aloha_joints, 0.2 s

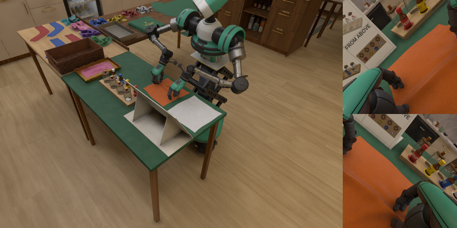R joints 66 50 -80 128 28 -80 77, 437 -96 834, 0 0 -100, 100 4 0, 16, tips 15 28 124, 23 55 124, 6 63 123, -10 43 56, -22 42 51. L joints 38 44 -50 126 25 -81 50, 450 102 836, 0 -1 -100, -98 17 0, 37, tips 15 -29 125, 24 -77 125, 6 -85 126, -10 -40 66, -21 -39 60. Torso joints 232. Base. Camera 1266 962 1792, -49 -53 -69, -75 66 2
[0.665, 0.769, -0.866, 2.197, 0.434, -1.415, 0.879, 0.39, 0.015, -0.029, 0.125, 0.024, -0.077, 0.125, 0.006, -0.085, 0.126, -0.010, -0.040, 0.066, -0.021, -0.039, 0.060, 1.145, 0.876, -1.405, 2.232, 0.497, -1.402, 1.342, 0.17, 0.015, 0.028, 0.124, 0.023, 0.055, 0.124, 0.006, 0.063, 0.123, -0.010, 0.043, 0.056, -0.022, 0.042, 0.051, 0.232, 0.000, 0.000, 0.000]

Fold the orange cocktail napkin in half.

[0.663, 0.769, -0.867, 2.199, 0.430, -1.414, 0.881, 0.23, 0.016, -0.041, 0.122, 0.024, -0.071, 0.125, 0.006, -0.078, 0.125, -0.010, -0.040, 0.063, -0.021, -0.039, 0.057, 1.144, 0.878, -1.405, 2.235, 0.493, -1.401, 1.343, 0.20, 0.015, 0.026, 0.125, 0.024, 0.055, 0.126, 0.006, 0.062, 0.125, -0.010, 0.040, 0.066, -0.021, 0.039, 0.060, 0.231, 0.000, 0.000, 0.000]
